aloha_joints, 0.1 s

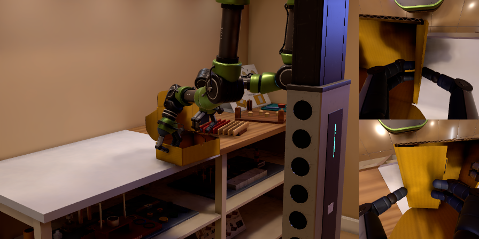R joints -23 -3 96 -26 -100 -63, 437 -97 91, 13 23 -96, 7 97 25, 44, tips 0 -30 129, 12 32 130, -12 29 131. L joints -24 1 83 -31 -89 -69, 458 100 44, 9 -17 -98, 12 98 -16, 4, tips 0 11 129, 12 -11 130, -12 -10 130. Torso joints 779. Base. Camera -718 1454 563, 62 -75 -21, -77 -63 -1
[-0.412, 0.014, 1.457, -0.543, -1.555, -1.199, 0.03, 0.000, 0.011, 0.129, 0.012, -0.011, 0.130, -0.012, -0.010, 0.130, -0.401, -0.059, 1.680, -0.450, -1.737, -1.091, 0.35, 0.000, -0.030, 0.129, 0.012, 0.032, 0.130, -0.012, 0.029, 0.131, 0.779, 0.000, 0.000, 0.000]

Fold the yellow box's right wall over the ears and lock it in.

[-0.412, 0.015, 1.458, -0.543, -1.556, -1.199, 0.00, 0.000, 0.001, 0.123, 0.012, -0.004, 0.126, -0.012, -0.003, 0.126, -0.396, -0.058, 1.669, -0.453, -1.734, -1.095, 0.42, 0.000, -0.034, 0.132, 0.012, 0.041, 0.133, -0.012, 0.034, 0.133, 0.779, 0.000, 0.000, 0.000]
